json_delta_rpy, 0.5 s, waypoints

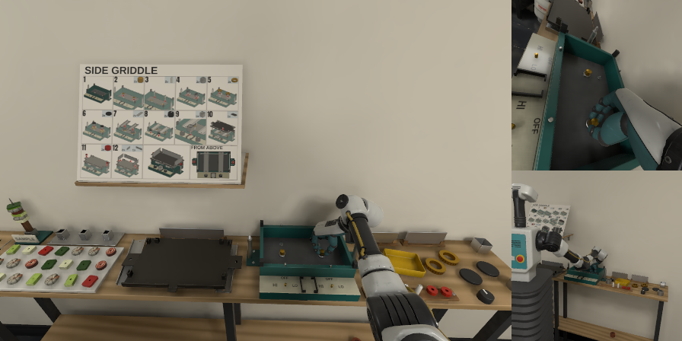R 581 -380 46, -4 -1 -100, 70 71 -4, 10, tips 15 33 124, 24 57 125, 6 58 125, -10 43 56, -22 42 51. Base. Head -13 28. Camera 88 -25 680, 85 -20 -49, -23 -97 0

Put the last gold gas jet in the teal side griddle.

{"arm": {"position": {"x": -0.7, "y": 0.2, "z": 0.0}, "rotation": {"roll": -1.2, "pitch": -0.2, "yaw": -27.2}, "grip": 0.00, "thumb": {"thumb_x": 0.0, "thumb_y": 9.7, "thumb_z": -3.1}, "index": {"index_x": -1.0, "index_y": -5.9, "index_z": -2.0}, "middle": {"middle_x": 0.0, "middle_y": -2.3, "middle_z": -0.9}, "ring": {"ring_x": 0.3, "ring_y": -0.1, "ring_z": 0.1}, "little": {"little_x": 0.5, "little_y": -0.4, "little_z": 0.5}}}
